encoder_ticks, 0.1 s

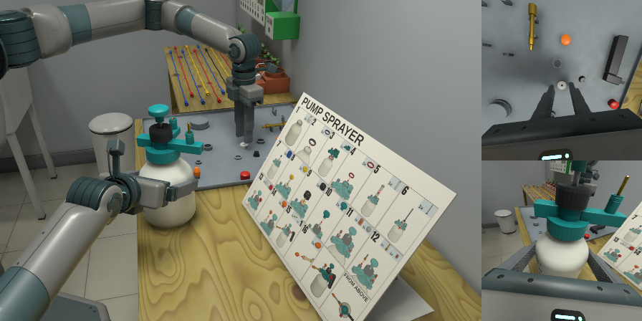R joints 56 23 -77 118 -118 38 -1, 456 189 93, 2 91 -42, 100 -2 0, 117. L joints 92 75 -102 99 89 -80 72, 533 536 45, 0 0 -100, 73 -68 0, 37. Torso joints 631. Base. Camera 836 -485 593, -25 82 -51, 96 29 0
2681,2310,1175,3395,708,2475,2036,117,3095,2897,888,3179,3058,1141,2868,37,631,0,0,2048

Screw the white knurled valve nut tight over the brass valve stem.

2681,2310,1175,3394,710,2474,2036,107,3071,2892,882,3173,3048,1169,2869,37,631,0,0,2048
